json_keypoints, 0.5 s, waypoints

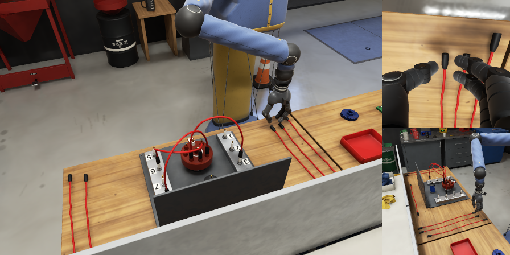R 691 -154 70, 0 0 -100, -1 100 0, 27, tips 0 -25 176, 15 24 178, -15 24 178. Base. Camera 1611 -833 1003, -72 19 -67, 29 95 -4
{"arm": {"points": [690.7, -154.2, 190.2, 690.8, -177.6, 70.2, 690.2, -130.9, 70.2], "thumb": [0.0, -25.4, 176.3], "index": [15.2, 23.6, 177.9], "middle": [-15.2, 24.0, 177.7]}, "base": [0.0, 0.0, 0.000]}

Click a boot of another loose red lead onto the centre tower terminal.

{"arm": {"points": [698.8, -156.6, 147.0, 698.9, -179.8, 26.9, 697.7, -133.4, 27.0], "thumb": [0.0, -25.7, 176.3], "index": [15.2, 23.2, 177.6], "middle": [-15.2, 23.5, 177.7]}}
